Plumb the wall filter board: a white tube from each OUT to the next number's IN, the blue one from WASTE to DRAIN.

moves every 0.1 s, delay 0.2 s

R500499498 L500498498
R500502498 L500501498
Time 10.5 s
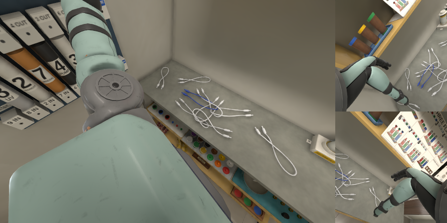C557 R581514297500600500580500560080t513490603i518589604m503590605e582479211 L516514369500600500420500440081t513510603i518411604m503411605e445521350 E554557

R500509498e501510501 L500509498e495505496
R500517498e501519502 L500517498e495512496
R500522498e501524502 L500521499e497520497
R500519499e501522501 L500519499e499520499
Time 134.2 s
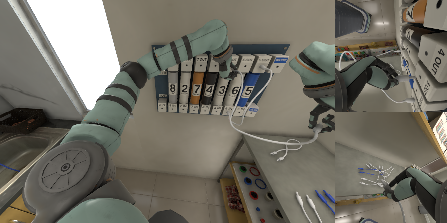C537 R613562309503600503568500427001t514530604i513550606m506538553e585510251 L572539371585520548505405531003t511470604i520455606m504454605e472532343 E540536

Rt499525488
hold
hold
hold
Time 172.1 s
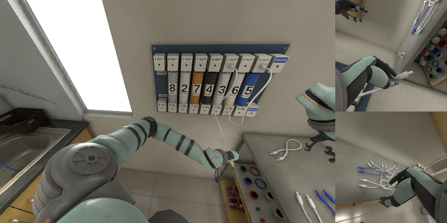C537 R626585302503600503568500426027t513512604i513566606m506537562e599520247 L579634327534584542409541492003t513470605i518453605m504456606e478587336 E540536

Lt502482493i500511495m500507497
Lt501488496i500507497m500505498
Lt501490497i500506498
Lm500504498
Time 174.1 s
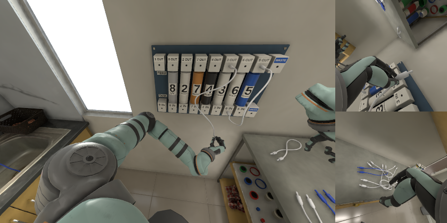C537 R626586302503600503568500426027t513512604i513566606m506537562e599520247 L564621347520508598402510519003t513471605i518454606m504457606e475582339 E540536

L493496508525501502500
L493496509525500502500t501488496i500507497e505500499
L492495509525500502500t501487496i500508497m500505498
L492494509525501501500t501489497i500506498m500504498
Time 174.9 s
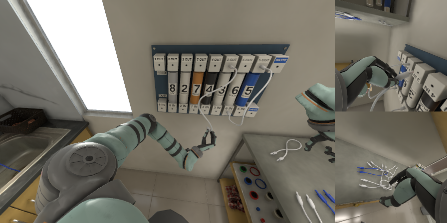C537 R626586302503600503568500426027t513512604i513566606m506537562e599520247 L557615355523438575403488520002t513470605i518454606m504457606e476584338 E540536

L495490515522500501500
L498486519519500500500e507495500
L500484523513500499500e508494501
L502484522506500500500
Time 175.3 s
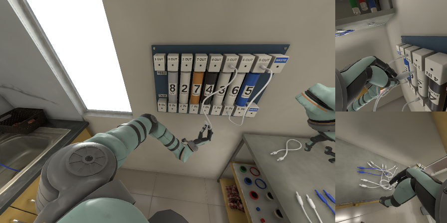C537 R626585302503600503568500426027t513512604i513566606m506537562e599520247 L555611361525416549403480515002t513470605i518454606m504457606e477584338 E540536

L502491519496499501500
L502495514491499501500
L501497507493500501500
L500498503496500500500
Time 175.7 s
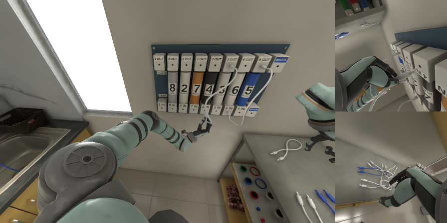C537 R626585302503600503568500426027t513512604i513566606m506537562e599520247 L556607371525414546403479514002t513470605i518454606m504457606e478580339 E540536

L500498501498500500500
hold
hold
L503499502
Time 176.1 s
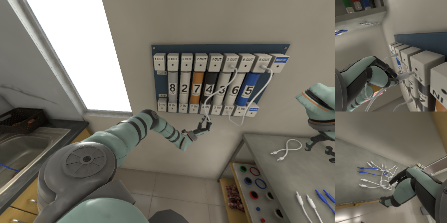C537 R626585302503600503568500426027t513512604i513566606m506537562e599520247 L556606373525417550403480515001t513470605i518455605m504457606e478579340 E540536

L506498505
L505498504
L501499503
L498500503501502500500
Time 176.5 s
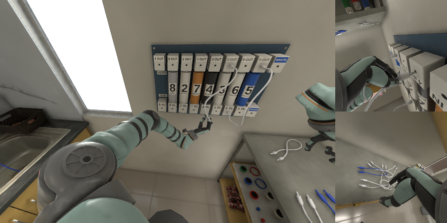C537 R626585302503600503568500426027t513512604i513566606m506537562e599520247 L558606374525417550403480515001t513470605i518455605m504457606e479580339 E540536

L497500503502505500500
L496501503504508500500
L495501502505509500500
L497499502504505500500
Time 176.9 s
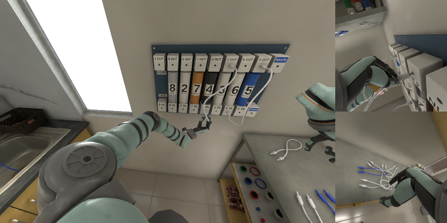C537 R626585302503600503568500426027t513512604i513566606m506537562e599520247 L557607376528416547404480520001t513470605i518456605m504457606e480581338 E540536

L499498502
L500498501
hold
hold
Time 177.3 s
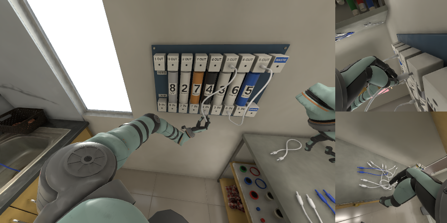C537 R626585302503600503568500426027t513512604i513566606m506537562e599520248 L556608377530414541406478525001t513470605i518456605m504457606e480583338 E540536

L500498504499500499500
L500499508
L500499510499500500500
L500498509
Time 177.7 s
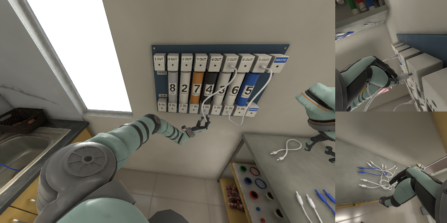C537 R626585302503600503568500426027t513512604i513566606m506537562e599520248 L556608378530414541406479526001t512470605i518456605m504457606e481584338 E540536

L500498509
L500498511
L499497512
L499497512
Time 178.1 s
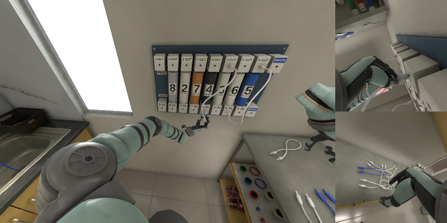C537 R627585302503600503568500426027t513512604i513566606m506537562e599520249 L557608381530414541406479526001t512470605i518456605m504457605e482586337 E540536

L499497512
L499496511
L498496511
hold
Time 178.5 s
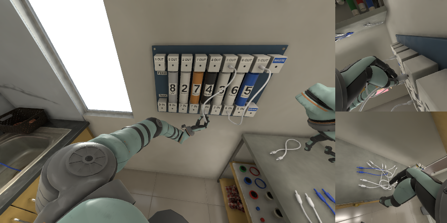C537 R627585303502600503568500426027t513512604i513566606m506537562e599520250 L557608382531414541406479526001t512470605i518456605m504457605e483587337 E540536

L498496511
hold
hold
hold
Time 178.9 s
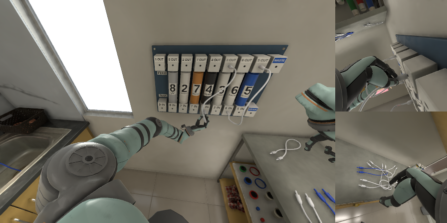C537 R627585303502600503568500426027t513512604i513566606m506537562e599520250 L556608382531414541406479526000t512470605i518456605m504457605e482587337 E540536

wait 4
L499498506
L500498502
L500498501
L499498501
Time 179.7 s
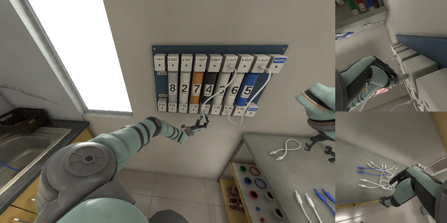C537 R627585303502600503568500426027t513512604i513566606m506537562e599520249 L556608381530414541406479526000t512470605i518456605m504457605e482586337 E540536

L499498501
hold
hold
hold
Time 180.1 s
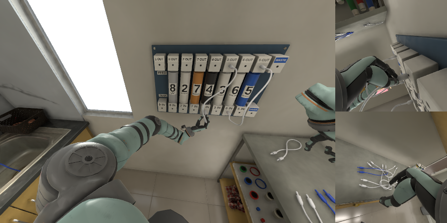C537 R627585302503600503568500426027t513512604i513566606m506537562e599520248 L556608380530414542406479526000t513469605i518457605m504457605e481585337 E540536

hold
Lt500495498i500499500m500499500
Lt500504499i500491501m500491500
Lt500509499i500486501m500486500
L500498501t500511500i500486500m500485500
Lt500508500m500489500
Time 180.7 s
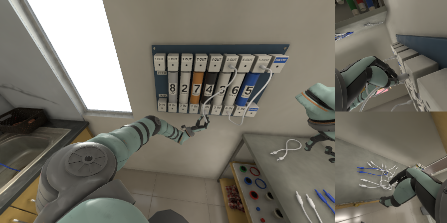C537 R627585302503600503568500426027t513512604i513566606m506537562e599520248 L556608380530414542406479526002t513469605i518455605m504455605e481585337 E540536

Li500497500m500496500
hold
L499497497500499501500m500501500
L498499493498493503500
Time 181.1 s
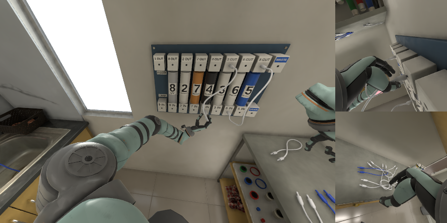C537 R626585302503600502568500426027t513512604i513566606m506537562e599520247 L556609380530414542406479526025t513479604i518442605m504441605e481585336 E540536

L497500490496488506500e494483509
L498499492495489506500
L500496496497492504500
L502492500499496502500
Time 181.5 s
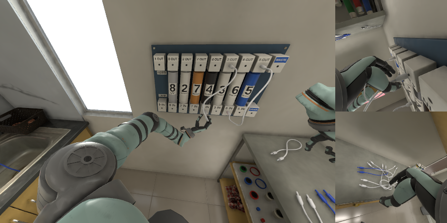C537 R626585302503600503568500426027t513512604i513566606m506537562e599520247 L555609378530417548405475517025t513480604i518442606m504442605e479580339 E540536

L502490503
L501494502
hold
hold
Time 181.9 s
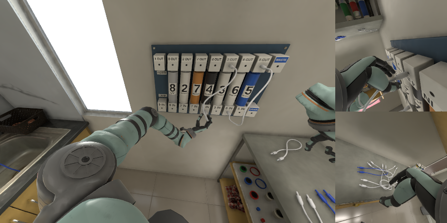C537 R626585302503600503568500426027t513512604i513566606m506537562e599520247 L556607379529420553405472511025t513480604i518442606m504442605e478576341 E540536

Lt500497500i500504500m500503500
Lt500495500i500506500m500505500
Li500506500m500505500
Lt500496500i500506500m500505500
Lt500496500i500506500m500505500
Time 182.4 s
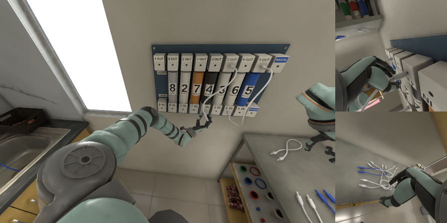C537 R626585302503600503568500426027t513512604i513566606m506537562e599520247 L556607379529420552405472511020t513478604i518445606m504444605e478576341 E540536

Lt500496500i500506500m500505500
Lt500496500i500501499m500505500
Lt500496500m500505500
Lt499496500m500505500
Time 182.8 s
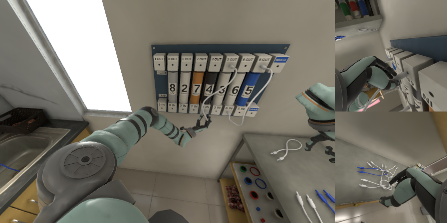C537 R626585302503600503568500426027t513512604i513566606m506537562e599520247 L556607379529420552405472511009t513473604i518451606m504450605e478576341 E540536

Lt499495500m500505500
Lt500497500m500506499
Lt500500499i500499500m500507499
L500497499t500495499i499501500m500503499
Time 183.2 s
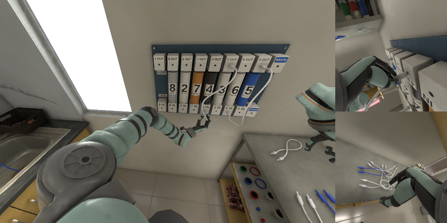C537 R626585302503600503568500426027t513512604i513566606m506537562e599520247 L556607379529420552405472511004t513469605i518451605m503455606e478576341 E540536

Lt501490497i499504499m500504498
hold
hold
hold
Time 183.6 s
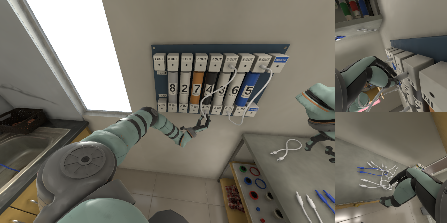C537 R626585302503600503568500426027t513512604i513566606m506537562e599520247 L556607379529420552405472511003t513469605i517452605m503456606e478576341 E540536

hold
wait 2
L501499501502498500500
L501500503504497500500
L501500505503498500500
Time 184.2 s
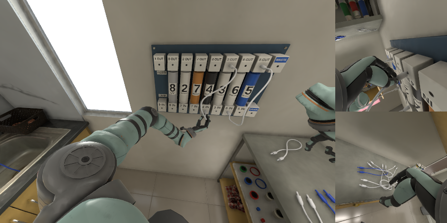C537 R626585302503600503568500426027t513512604i513566606m506537562e599520247 L556607379529420552405472511001t513468605i517454604m503456606e478576341 E540536

L501500508
L500500510m501504498
L500499512
L500499512
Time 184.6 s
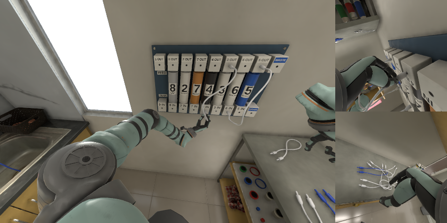C537 R626585302503600503568500426027t513512604i513566606m506537562e599520248 L557607381528418549404472507000t512468605i517454604m503456606e480579340 E540536

L499499513
L499498512
L499497511t504492498
L498496509
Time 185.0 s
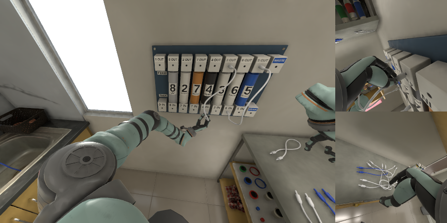C537 R627585303502600503568500426027t513512604i513566606m506537562e599520250 L557608383528417549404472507001t509468604i517454604m503454606e481580341 E540536

hold
L498495506
L498495506
hold
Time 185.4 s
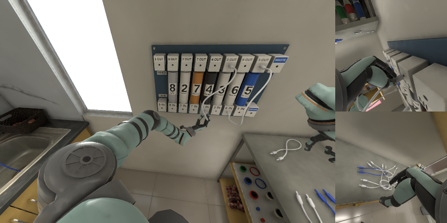C537 R627585302502600503568500426027t513512604i513566606m506537562e599520248 L556608383528418549404471507002t506468604i517454604m503452607e480580340 E540536

hold
L499496504
L500497501
L500497500
hold
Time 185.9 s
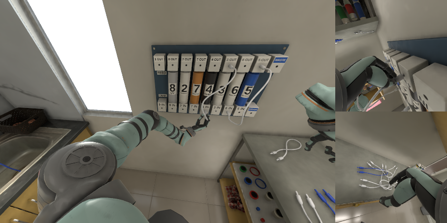C537 R627585302502600503568500426027t513512604i513566606m506537562e599520248 L556608383528418549404471507002t507467604i517454604m503452607e480580340 E540536

hold
L499496500
hold
L500497501
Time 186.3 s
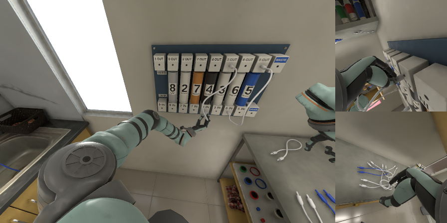C537 R626585302503600503568500426027t513512604i513566606m506537562e599520248 L556608382528418550404472507000t509466604i517454604m503452607e480579339 E540536

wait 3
Lt503498499i500497500m500503497
Lt503507500i501492501m500496498
Lt503513500i501488501m500490498
Lt502513501m500490499
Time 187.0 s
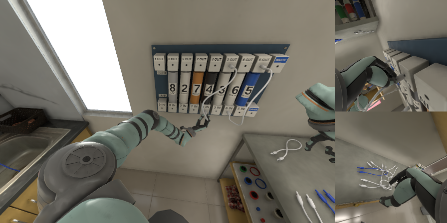C537 R626585302503600503568500426027t513512604i513566606m506537562e599520247 L556608382528418550404472507001t510466604i517454604m503452607e480579339 E540536

Lm501492500
Lm501497500
Lt500501500
L499498497
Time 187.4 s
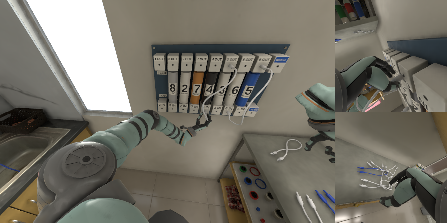C537 R626585302503600502568500426027t513512604i513566606m506537562e599520247 L556608382528418550404472507023t513479605i518443605m503442605e479579339 E540536

L498499492498500499500
L497500487496501499500
L498499488496502499500
L500496491496502499500
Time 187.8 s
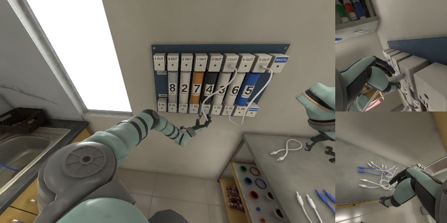C537 R626585302503600503568500426027t513512604i513566606m506537562e599520247 L556608381527419551404472507025t513479605i518442605m504441605e479579339 E540536

L501492497
L502490502
L502493502
hold
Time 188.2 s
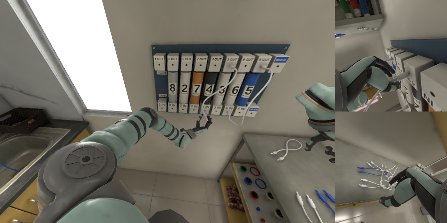C537 R626585302503600503568500426027t513512604i513566606m506537562e599520247 L556607378528421555404474511025t513479605i518442605m504441605e477577341 E540536

hold
Lt500496500i500501500m500503500
Lt500494500i500504500m500505500
hold
Lt500495500i500504500m500505500
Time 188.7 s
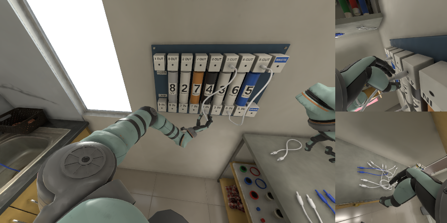C537 R626585302503600503568500426027t513512604i513566606m506537562e599520247 L556606379528421555404474511024t513479605i518442605m504442605e477576341 E540536

Lt500495500i500504500m500505500
Lt500495500i500504500m500505500
Lt500495500i500504500m500505500
Lt500495500i500504500m500505500
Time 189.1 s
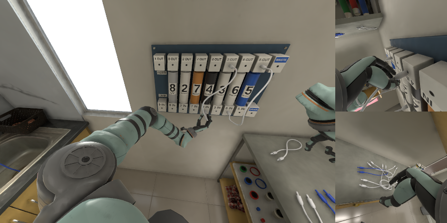C537 R626585302503600503568500426027t513512604i513566606m506537562e599520247 L556606379528421555404474511012t513472605i518447605m504448605e477576341 E540536

Lt500495500i500499500m500505500
Lt500500499m500505500
Lt500500499m500506499
Lm500507499
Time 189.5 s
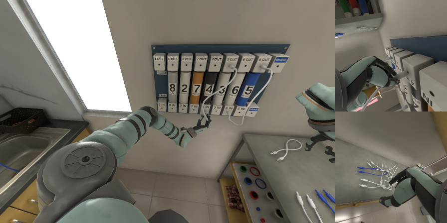C537 R626585302503600503568500426027t513512604i513566606m506537562e599520247 L556606379528421555404474511004t513469605i518449606m504454606e477576341 E540536

Lm500507499
Lt500494498i499502499m500502498
Lt501490498i499505499m500502498
hold
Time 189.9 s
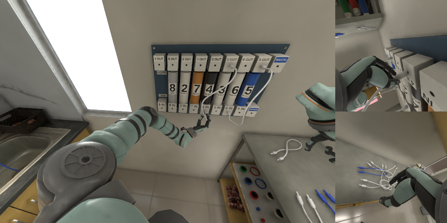C537 R626585302503600503568500426027t513512604i513566606m506537562e599520247 L556606379528421555404474511005t513470605i518448605m504458607e477576341 E540536

Lt501492498m500504498
hold
Lt501492498i500504499m500505498
hold
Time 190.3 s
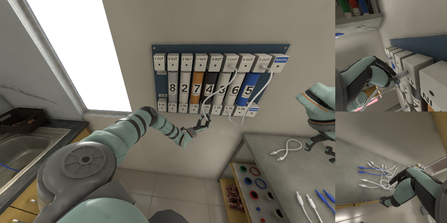C537 R626585302503600503568500426027t513512604i513566606m506537562e599520247 L556606379528421555404474511002t512468605i517450605m503456606e477576341 E540536

L500498498
L500498497t501492497m501506497
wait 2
L500499500i500504499m500505498
L500499503
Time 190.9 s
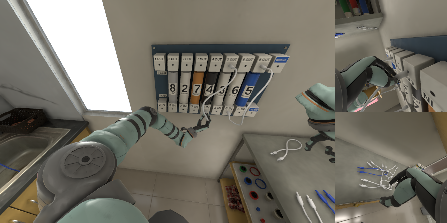C537 R626585302503600502568500426027t513512604i513566606m506537562e599520247 L556606378528421555404474511001t513467605i518450605m503457606e477576341 E540536

L499499506i500504499
L499499508e506501498
L499500510
L499499512
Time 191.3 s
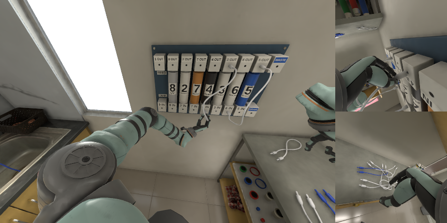C537 R626585302503600503568500426027t513512604i513566606m506537562e599520248 L556606380528421554404474511001t512468605i518451605m503458606e477577341 E540536

L499499512
L499499513
L498498512
L497497512
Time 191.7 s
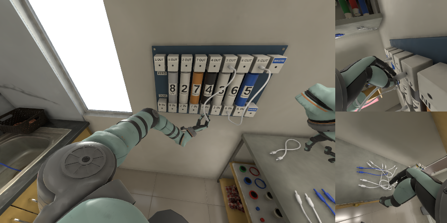C537 R627585303502600503568501426027t513512604i513566606m506537562e599521250 L557607382528421554404474512001t510468604i518450605m503459605e479578342 E540536

hold
L497498511
hold
hold
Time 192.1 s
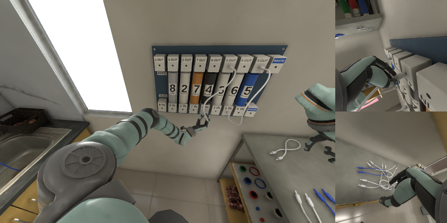C537 R627586303502600503568501426027t513512604i513566606m506537562e599521250 L556607382528421554404474512001t509468604i518450605m503459605e479578342 E540536

hold
L498498512
L498499513
L498499514
L498499515
hold
